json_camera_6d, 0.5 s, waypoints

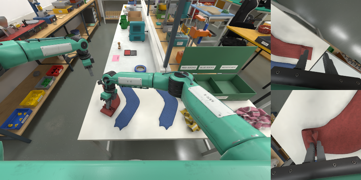R -180 111 695, -17 87 47, 42 -37 83, 6. L -316 -126 741, 0 65 76, -44 -68 59, 40. Base. Head 0 49. Camera 631, 0 -66 -75
{"right": {"position": [-0.180, 0.111, 0.695], "rotation": [-0.893, -0.339, 0.297, 0.416, -0.369, 0.831], "gripper": 0.006}, "left": {"position": [-0.316, -0.126, 0.741], "rotation": [-0.899, 0.332, -0.286, -0.438, -0.680, 0.587], "gripper": 0.040}, "base": [0.000, 0.000, 0.000], "head": [-0.001, 0.849]}

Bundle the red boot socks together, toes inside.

{"right": {"position": [-0.178, 0.112, 0.702], "rotation": [-0.893, -0.338, 0.298, 0.408, -0.327, 0.852], "gripper": 0.000}, "left": {"position": [-0.324, -0.128, 0.738], "rotation": [-0.897, 0.331, -0.292, -0.441, -0.676, 0.590], "gripper": 0.040}, "base": [0.000, 0.000, 0.000], "head": [-0.001, 0.848]}
